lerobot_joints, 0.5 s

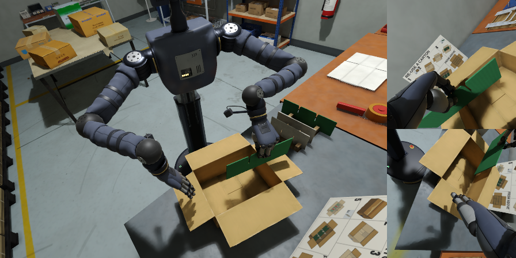R joints 73 49 -71 91 78 -88 -49, 550 -290 225, 7 -53 -84, 7 85 -53, 30, tips 56 104 75, 26 143 97, 5 153 102, -17 145 98, -40 123 85. L joints 68 35 -73 110 38 -83 66, 565 92 239, 5 -1 -100, -100 7 -5, 0, tips 16 -39 124, 24 -53 125, 7 -52 126, -10 -42 56, -22 -41 51. Torso joints 800. Base. Camera 925 -214 862, -69 14 -71, 34 93 -15
{"right_j1.pos": 72.6, "right_j2.pos": 48.6, "right_j3.pos": -71.0, "right_j4.pos": 91.5, "right_j5.pos": 78.4, "right_j6.pos": -88.3, "right_j7.pos": -48.5, "right_grip.pos": 31, "right_thumb_x.pos": 56.0, "right_thumb_y.pos": 103.6, "right_thumb_z.pos": 74.7, "right_index_x.pos": 26.5, "right_index_y.pos": 143.2, "right_index_z.pos": 97.0, "right_middle_x.pos": 4.6, "right_middle_y.pos": 153.3, "right_middle_z.pos": 101.6, "right_ring_x.pos": -17.4, "right_ring_y.pos": 145.2, "right_ring_z.pos": 97.6, "right_little_x.pos": -39.8, "right_little_y.pos": 122.8, "right_little_z.pos": 85.0, "left_j1.pos": 68.3, "left_j2.pos": 35.0, "left_j3.pos": -73.1, "left_j4.pos": 109.9, "left_j5.pos": 38.2, "left_j6.pos": -83.2, "left_j7.pos": 66.3, "left_grip.pos": 0, "left_thumb_x.pos": 15.5, "left_thumb_y.pos": -39.5, "left_thumb_z.pos": 124.1, "left_index_x.pos": 23.5, "left_index_y.pos": -53.2, "left_index_z.pos": 124.7, "left_middle_x.pos": 6.7, "left_middle_y.pos": -51.6, "left_middle_z.pos": 125.7, "left_ring_x.pos": -9.7, "left_ring_y.pos": -42.2, "left_ring_z.pos": 56.2, "left_little_x.pos": -21.9, "left_little_y.pos": -41.2, "left_little_z.pos": 50.8, "t1.pos": 800.4, "forward.pos": 0.0, "left.pos": 0.0, "turn_left.pos": 0.0}

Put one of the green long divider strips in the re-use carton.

{"right_j1.pos": 72.8, "right_j2.pos": 48.5, "right_j3.pos": -71.0, "right_j4.pos": 91.7, "right_j5.pos": 78.5, "right_j6.pos": -88.5, "right_j7.pos": -48.3, "right_grip.pos": 31, "right_thumb_x.pos": 55.0, "right_thumb_y.pos": 103.7, "right_thumb_z.pos": 74.7, "right_index_x.pos": 26.4, "right_index_y.pos": 143.3, "right_index_z.pos": 96.8, "right_middle_x.pos": 4.6, "right_middle_y.pos": 153.4, "right_middle_z.pos": 101.4, "right_ring_x.pos": -17.5, "right_ring_y.pos": 145.1, "right_ring_z.pos": 97.6, "right_little_x.pos": -39.8, "right_little_y.pos": 122.6, "right_little_z.pos": 85.5, "left_j1.pos": 71.4, "left_j2.pos": 11.8, "left_j3.pos": -75.4, "left_j4.pos": 88.1, "left_j5.pos": 30.3, "left_j6.pos": -94.7, "left_j7.pos": 81.3, "left_grip.pos": 0, "left_thumb_x.pos": 17.2, "left_thumb_y.pos": -56.3, "left_thumb_z.pos": 117.7, "left_index_x.pos": 21.6, "left_index_y.pos": -46.9, "left_index_z.pos": 122.5, "left_middle_x.pos": 5.5, "left_middle_y.pos": -42.1, "left_middle_z.pos": 120.8, "left_ring_x.pos": -9.8, "left_ring_y.pos": -41.7, "left_ring_z.pos": 56.8, "left_little_x.pos": -21.6, "left_little_y.pos": -41.2, "left_little_z.pos": 50.7, "t1.pos": 799.5, "forward.pos": 0.1, "left.pos": 0.0, "turn_left.pos": 0.0}
